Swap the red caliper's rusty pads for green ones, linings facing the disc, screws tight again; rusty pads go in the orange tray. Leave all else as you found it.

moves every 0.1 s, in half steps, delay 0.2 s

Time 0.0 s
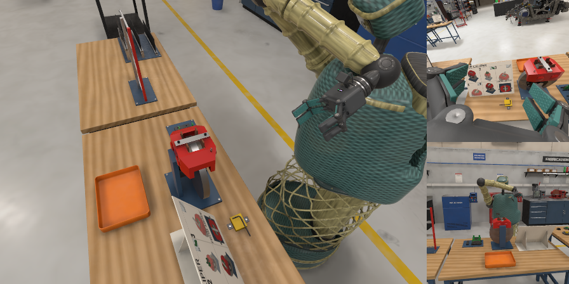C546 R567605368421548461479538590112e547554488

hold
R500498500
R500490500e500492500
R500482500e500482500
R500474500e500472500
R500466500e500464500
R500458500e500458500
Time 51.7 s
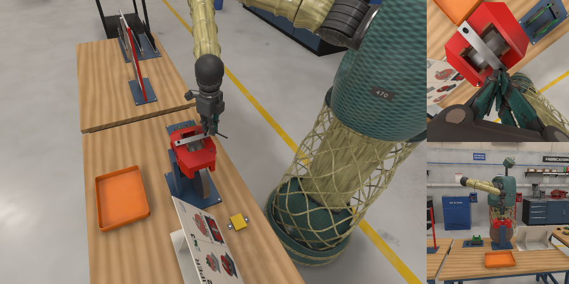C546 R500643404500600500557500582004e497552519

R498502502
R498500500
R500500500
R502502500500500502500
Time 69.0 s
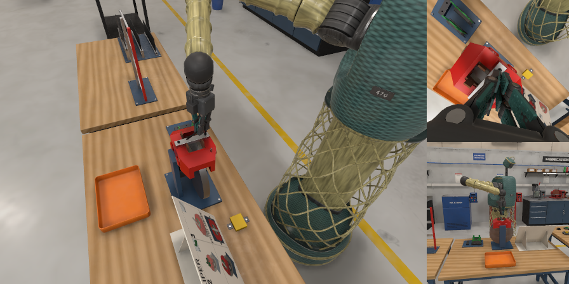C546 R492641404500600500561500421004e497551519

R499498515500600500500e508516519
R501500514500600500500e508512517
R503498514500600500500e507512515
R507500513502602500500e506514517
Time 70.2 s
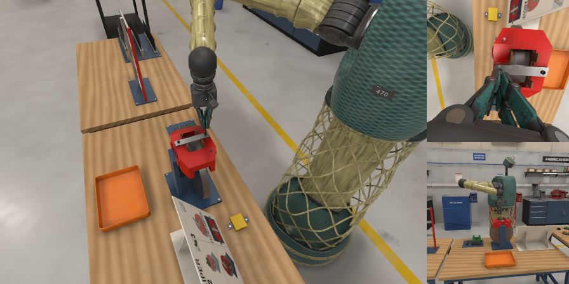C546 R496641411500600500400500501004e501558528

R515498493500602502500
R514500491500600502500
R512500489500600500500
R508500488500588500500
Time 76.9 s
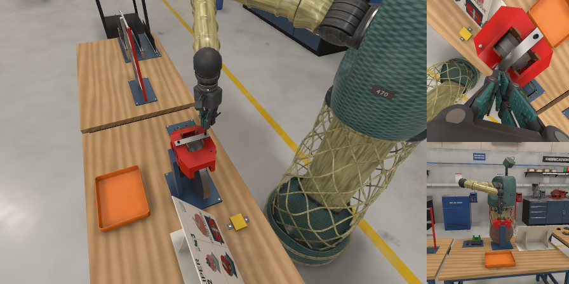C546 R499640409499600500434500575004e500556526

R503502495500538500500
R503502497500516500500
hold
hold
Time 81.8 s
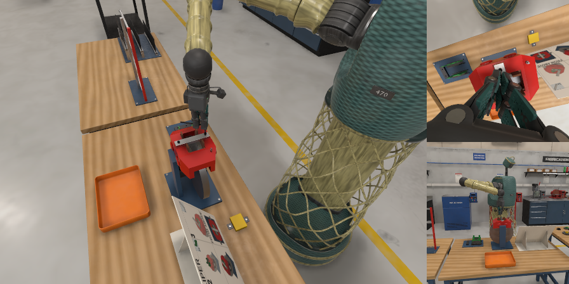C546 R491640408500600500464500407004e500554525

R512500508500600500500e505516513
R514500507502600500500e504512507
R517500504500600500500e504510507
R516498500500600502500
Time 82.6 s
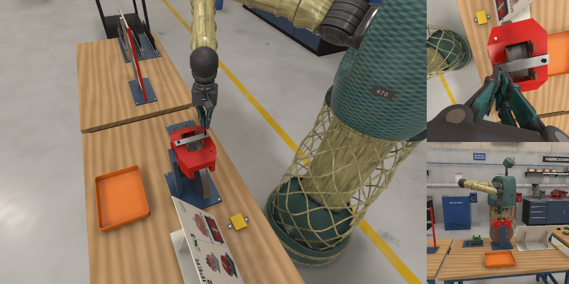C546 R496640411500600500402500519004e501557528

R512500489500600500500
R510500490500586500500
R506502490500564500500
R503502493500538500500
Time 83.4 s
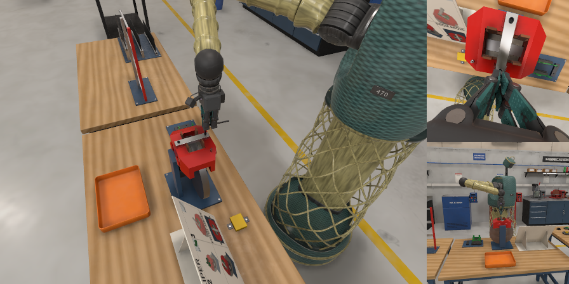C546 R500641408500600500469500595004e500554524

R502502498502502500500
R502504498
R502506498
R502506500
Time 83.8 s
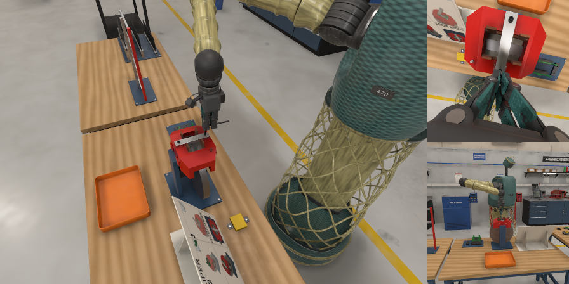C546 R500641408500600500470500595004e499554524

hold
R502504500500500500500
hold
hold
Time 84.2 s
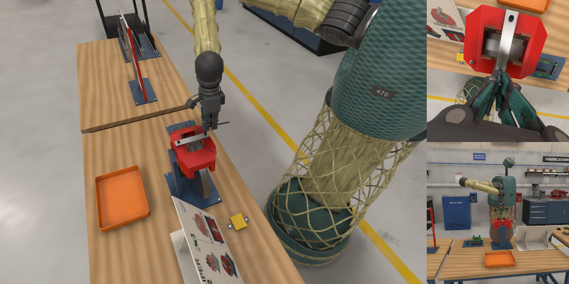C546 R500643408500600500470500595004e499554523

R499498504500460500500
R496498509500420500500
R492498510500402498500
R490498508500402500500e507514513
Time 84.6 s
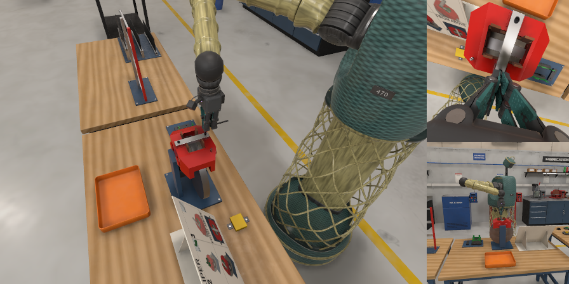C546 R499643409500600501452499588004e499554524

R489498507500404500500e505516511
R489498505500402500500e503506505
R488498501500400500500e500498502
R487500499500400500500
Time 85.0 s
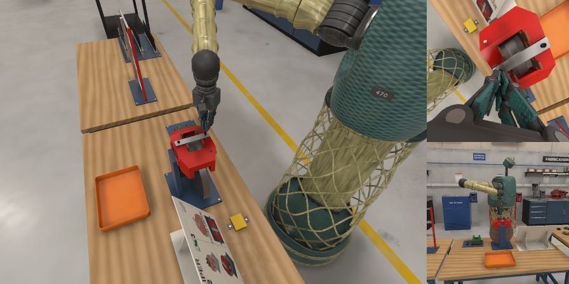C546 R497642411501600501403500525004e501557527

R487500495498398500500
R486500493498398500500
R488498490500398500500
R489498488500396500500
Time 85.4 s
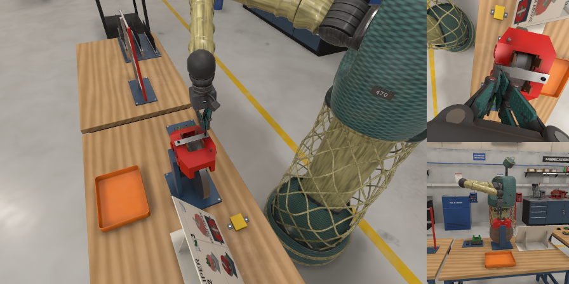C546 R494642410500600500412500453004e500556526

R493498485498398500500
R495498485498398500500
R498498484500398500500
R500500484500398500500
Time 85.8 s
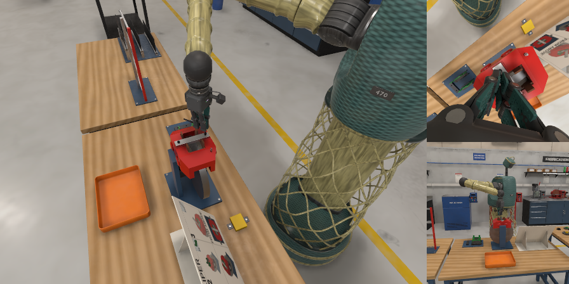C546 R492642408500600501460500408004e499554524

R503500485500398498500
R505498485500396498500e493498487
R509498486498398500500e495500487
R511500487498400500500e496498491
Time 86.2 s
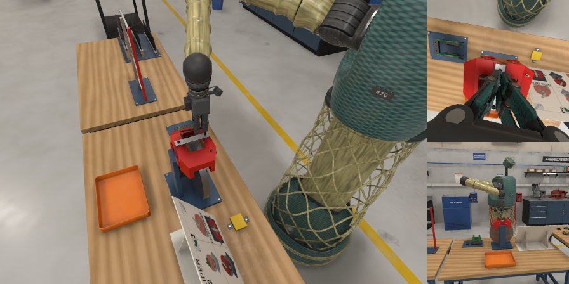C546 R492642405500600501535501406004e498551520

R508494492500430500500
R503486497500468500500
R500484500500508500500
R497488503500538500500
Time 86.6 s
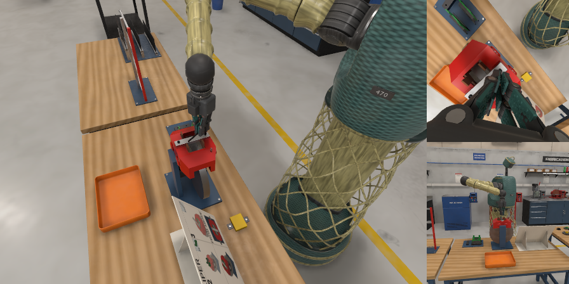C546 R493642403499600500582501442004e497550518

R491492504500570500500
R487496507500594500500
R485498507500606500500
R485498507500606502500
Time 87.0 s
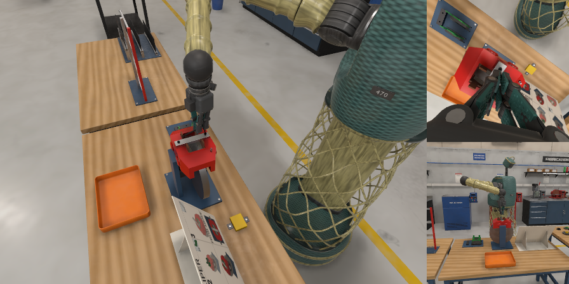C546 R491639404500600500547500412004e498550519

R485496505500606502500
R484496504500606502500
R486496503500606500500
R490496500500604500500e500504500
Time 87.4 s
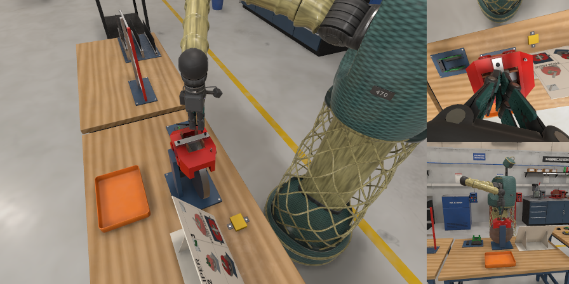C546 R488639405500600500471500404004e498550520

R489498498500606502500e499500496
R490498494500608502500e496498493
R492498490500606502500
R491500488500606500500
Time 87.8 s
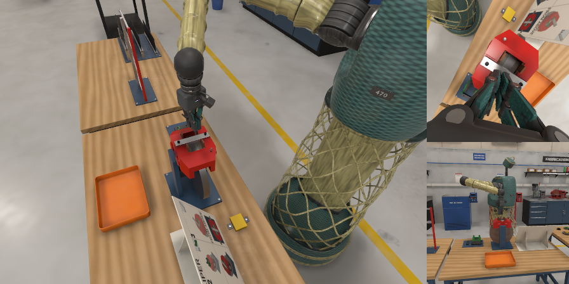C546 R485639405500600500412500453004e498550520

R493502485500606500500
R492500483500606502500
R491500479500606502500
R493502477498606502500
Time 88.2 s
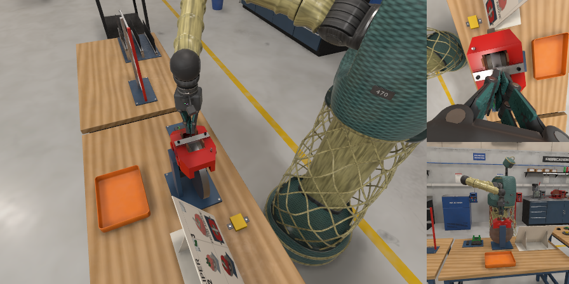C546 R483639402500600501402500519004e497548517

R493502477500606502500
R490502476500606502500e491486471
R490502474500606500500e491486469
R490502476498606500500e492490475
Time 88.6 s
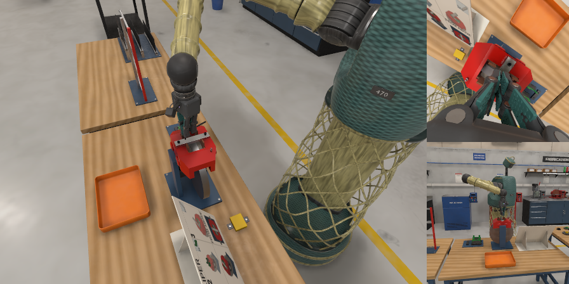C546 R481639398500600501445499583004e495544511

R488500476498606502500
R492502481500594502500
R495500485500582502500
R495500489500564500500
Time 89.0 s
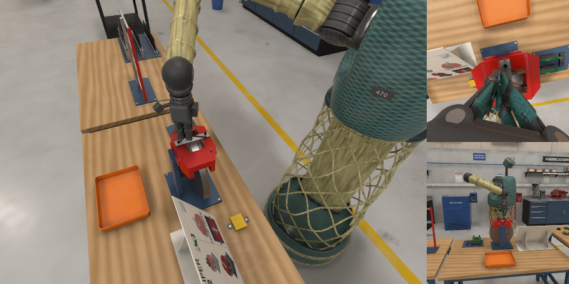C546 R478640392500600500526500597004e493540503

R497498495500546500500
R500498498500526500500
hold
hold
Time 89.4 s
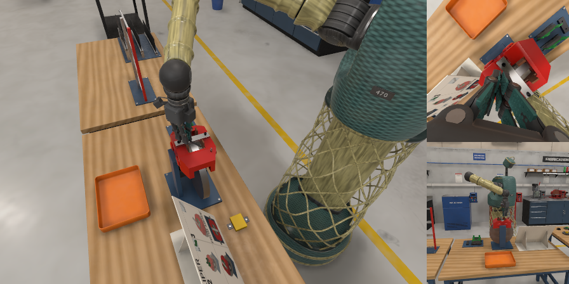C546 R477640391500600500559500581004e493538501

hold
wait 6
R495504505500504500500
R490508512500506500500
R490512512500506500500
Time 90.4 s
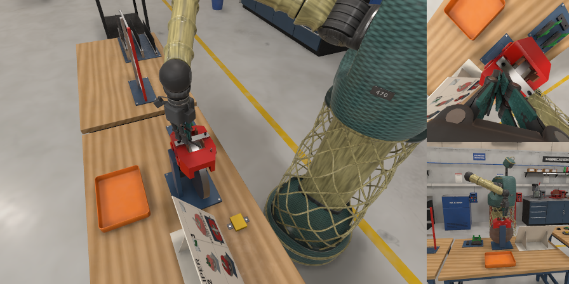C546 R478640391500600500559500581004e493538501

R494514508
R497510503500502500500
R500502500
hold
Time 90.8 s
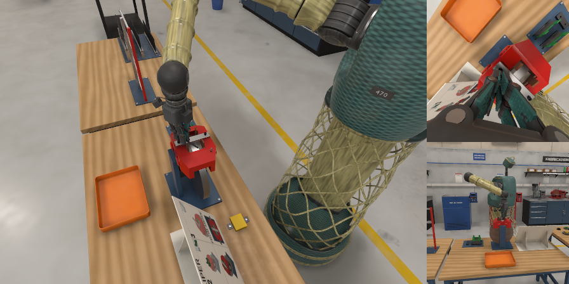C546 R475643393500600500562500578004e493540503

hold
R500502502
hold
R498504502
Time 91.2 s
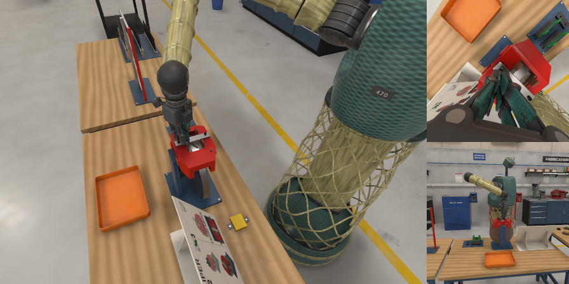C546 R475643393500600500562500578004e493540503

R498504502
R499504504
R498502502500500500500
hold
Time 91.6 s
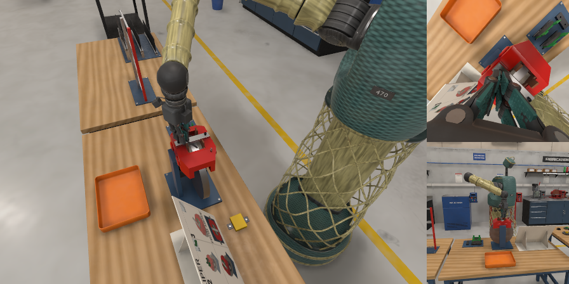C546 R475643394500600500562500578004e493540503

R502502500
hold
hold
hold
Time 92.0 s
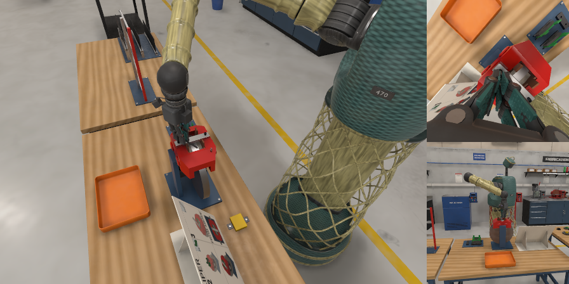C546 R475644394500600500562500578004e493541503

R503500505500458500500
R507500511500414500500
R505500513500396500500e503520522
R501500514502396500500
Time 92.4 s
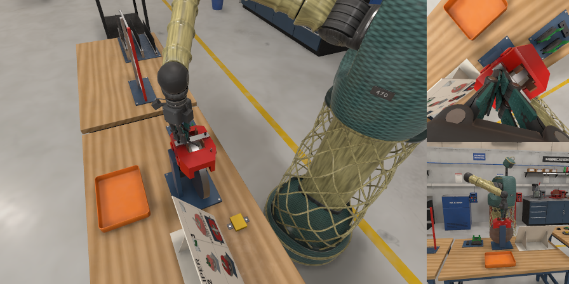C546 R476644394500600500545500589004e493541504

R499500515502398500500
R497500513500400500500
R494500512500400500500
R492500510500400500500
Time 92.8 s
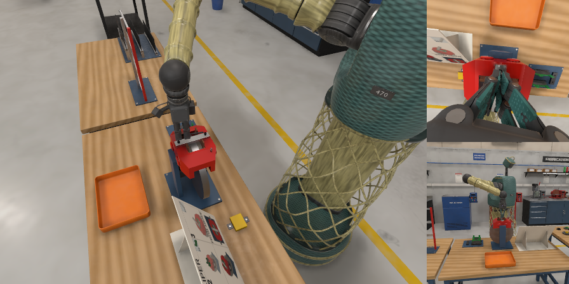C546 R476644398500600500461500592004e494545509

R490500508500400500500
R487500507500402500500
R487500505500400500500
R486500501500400500500
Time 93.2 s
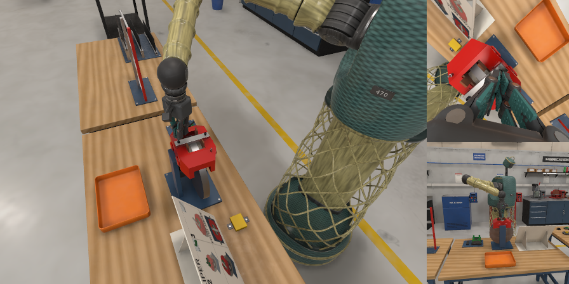C546 R473644400500600500410500543004e495546512

R487500499500402502500e498508498
R487500495500400502500
R486500493500400500500
R488500490500402500500
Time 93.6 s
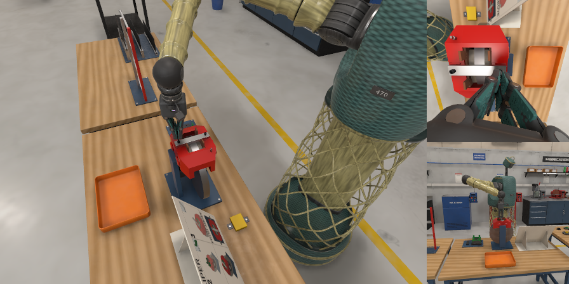C546 R471644401500600500402500479004e495547512

R489498488498400500500
R491498488498396500500
R495498485498396500500
R498498484498396500500
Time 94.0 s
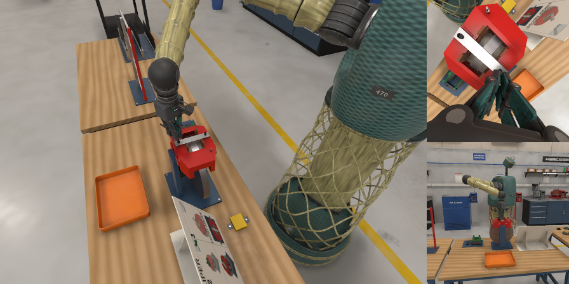C546 R468644399501600501442501418004e494547509

R500498484498396500500
R502498483498396500500
R507498484500396500500
R509498486500396500500e496506491
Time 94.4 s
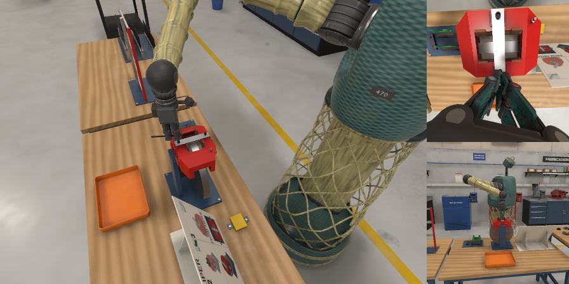C546 R467644395500600500526500403004e492546505

R511498487500396498500
R512498489498396498500
R513496493498416498500
R507490496500456500500
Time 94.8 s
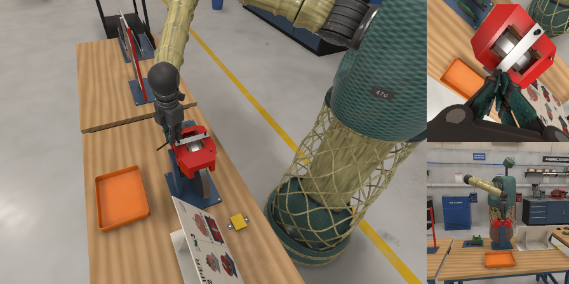C546 R469644393500600501586500449004e492547504

R500486500500506500500
R493488504500560500500
R492494508500594500500
R492498510500606500500
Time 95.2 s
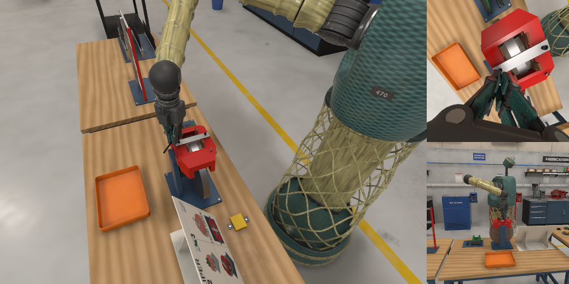C546 R469641393500600500586500449004e492546504

R492500512500606500500
R495500513500608500500e505502513
R499498515500606502500e505504513
R502498516502606502500e505504515
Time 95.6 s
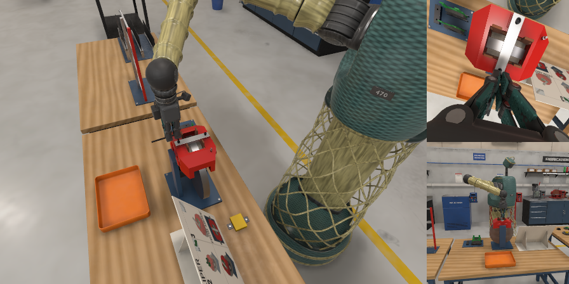C546 R467641395500600500524500403004e493546506

R505498513502604500500e505502513
R507500513500604500500e505502513
R509500512500602500500e505502515
R510498510500600500500e505502513
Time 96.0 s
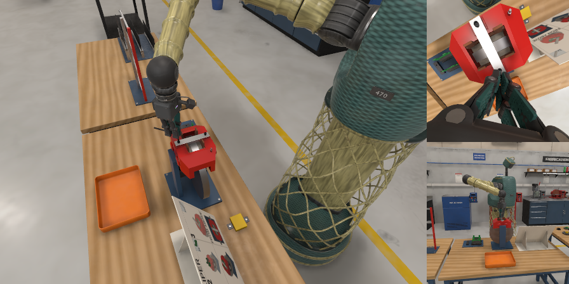C546 R468641398500600500449500414004e494546509

R514498507500602502500e504502509
R515498505502600502500e502502508
R517500502502602500500e501500506
R516500500500602500500
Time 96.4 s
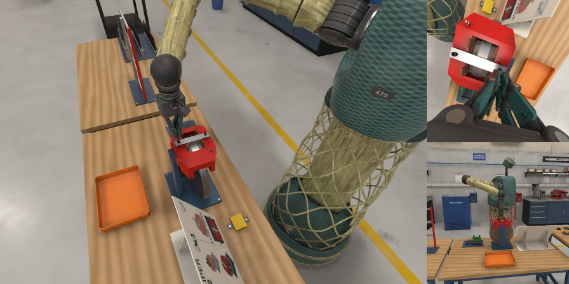C546 R470641400500600500407500463004e495547511

R516498496500602502500
R515498495500602502500
R515498493500602500500
R512498489500600500500
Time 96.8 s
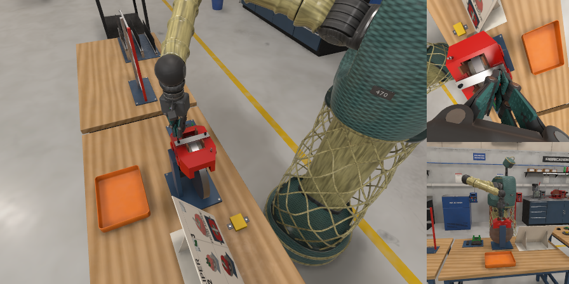C546 R473641400500600500411499545004e495546512

R510498488500602500500
R507500486500602502500
R505500485500602502500e497490486
R503498485500600500500e496492484
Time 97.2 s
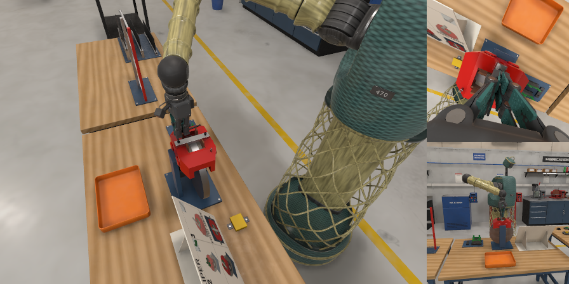C546 R475642398500600500466500594004e494543509

R501498485500600500500e496490484
R499498486500604502500e496486480
R496500484500604502500e496486480
R495500487500588500500e496490484
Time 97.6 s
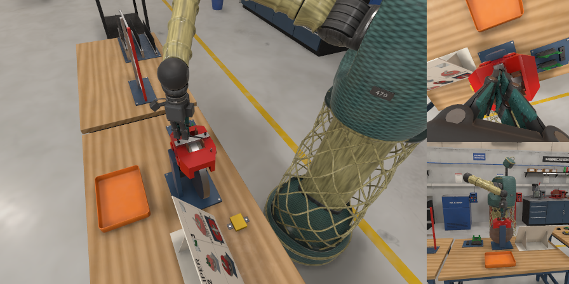C546 R475641395500600500530500595004e494542506

R494502493500564500500e498494490
R497502497500538500500e499496494
hold
R502500500
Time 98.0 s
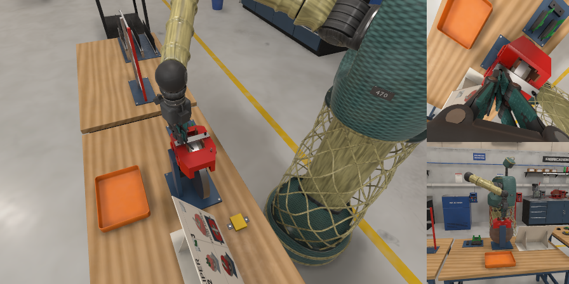C546 R474642393500600500579500562004e493539502

hold
hold
R500502500
R500506500500500502500
R502506500
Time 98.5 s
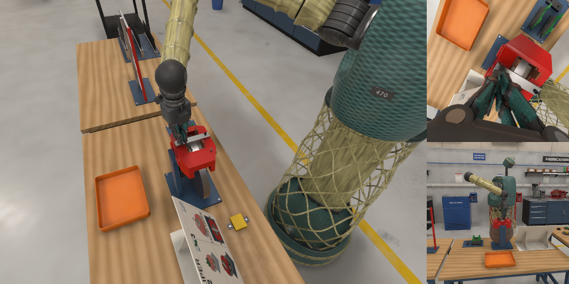C546 R474642393500600500579500561004e493539502

R502506500
hold
hold
hold
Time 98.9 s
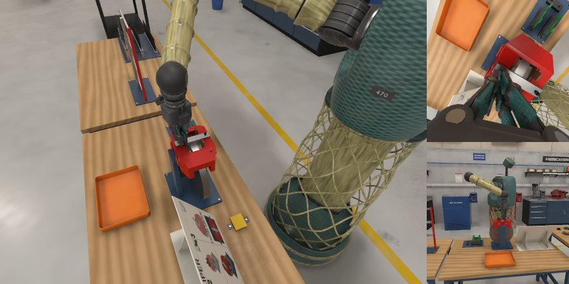C546 R474644393499600500579500561004e493539502

R505500503500458500500
R508500508500414500500
R509500512500396500500
R505500515500396500500
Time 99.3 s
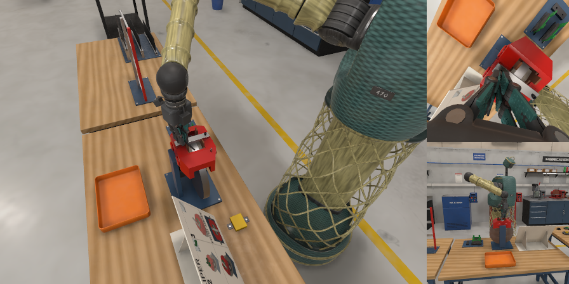C546 R475644394499600500558500582004e493540503

R504500516500396500500e505518523
R499500515502398500500e502520520
R497500513502400500500e503512514
R494500512500400500500e503512514
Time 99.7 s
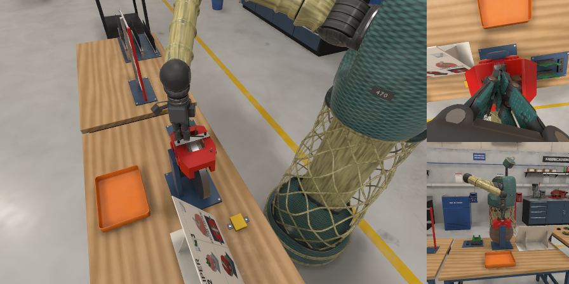C546 R476644397499600500485500599004e494544508

R492500512500402500500
R490500510500400500500
R490500508500402500500
R487498505500400502500
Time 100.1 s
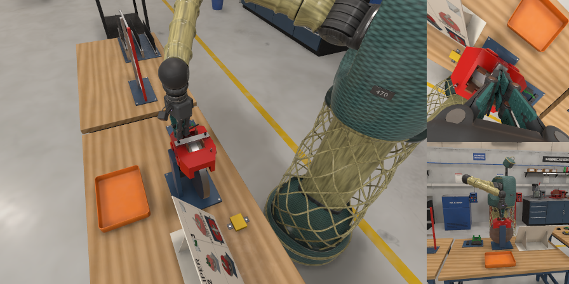C546 R474643400500600499422500563004e495546511

R486498503500400502500
R485498499500402502500
R487498497500402502500
R487498495500400502500
